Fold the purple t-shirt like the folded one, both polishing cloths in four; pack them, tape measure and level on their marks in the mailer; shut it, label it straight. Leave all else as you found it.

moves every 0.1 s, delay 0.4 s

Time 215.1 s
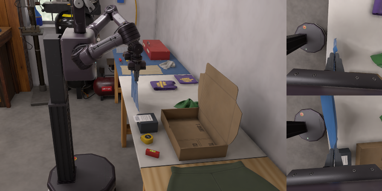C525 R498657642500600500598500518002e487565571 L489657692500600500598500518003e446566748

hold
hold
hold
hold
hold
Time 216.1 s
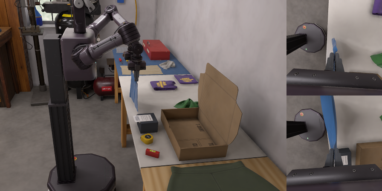C525 R498657642500600500598500518002e487565571 L489657692500600500598500518003e446566748

hold
hold
hold
R497501499 L497500499
R495504498 L494500499
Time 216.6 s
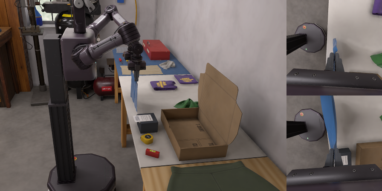C525 R498657642500600500598500518002e487565571 L489657692500600500598500518003e446566748

R493507497 L492500500
R492509496 L491500500
R493511496 L492500500
R495512497 L495502500
R499513498 L499506500
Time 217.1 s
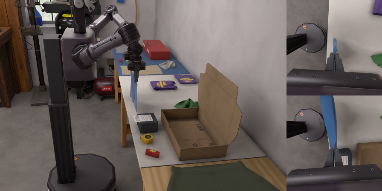C525 R497658642500600500598500517002e487566571 L488657692500600500598500518003e445566749

R503514499 L502510501
R507514500 L506513502
R508515500 L508516503
R511515501 L510517503e511504495
R513515501 L512516503
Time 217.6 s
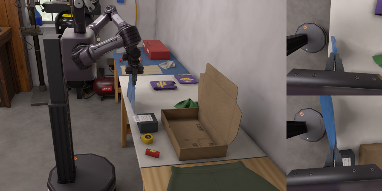C525 R495665641500600501598500518002e490569572 L486659692500600500598500518003e445568750

R516515502e504506510 L515515504
R518516502 L517515505
R520516503 L519516506
R521516503 L520516505
R520516503 L520516505
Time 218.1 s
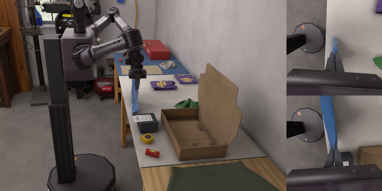C525 R501673642499600501598500518002e492573575 L492668693500600500598500518003e451571748

R519515503 L519515505
R519515502 L518515505
R519516502 L518516505
R520517503 L519517505
R520518503 L520518505
